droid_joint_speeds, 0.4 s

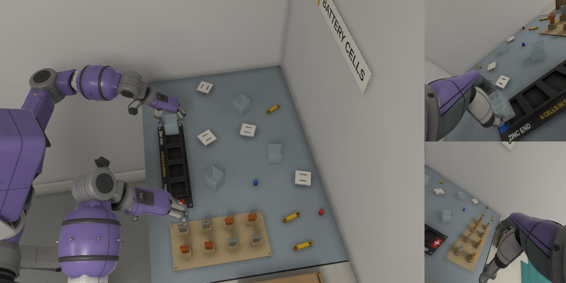R joints 153 27 -78 106 -97 100 -103, 504 -25 290, 0 0 -100, 100 0 0, 96, tips 15 -12 123, 21 106 124, 4 106 125, -13 107 122. L joints 82 86 -39 106 76 -62 21, 527 424 88, 0 1 -100, -100 0 0, 43, tips 16 -17 124, 23 -75 125, 6 -75 125, -10 -42 56. Torso joints 252. Base. Camera 625 -453 1179, 3 58 -82, 99 -10 -4

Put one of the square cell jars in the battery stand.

[0.00, 0.00, 0.00, 0.00, 0.00, 0.00, 0.00, 0.00, 0.000, 0.000, 0.000, 0.000, 0.000, 0.000, 0.000, 0.000, 0.000, 0.000, 0.000, 0.000, -0.07, 0.02, -0.03, 0.16, -0.14, 0.05, 0.24, 0.71, 0.000, 0.000, 0.000, 0.000, 0.000, 0.000, 0.000, 0.000, 0.000, 0.000, 0.000, 0.000, 0.000, 0.000, 0.000, 0.000]
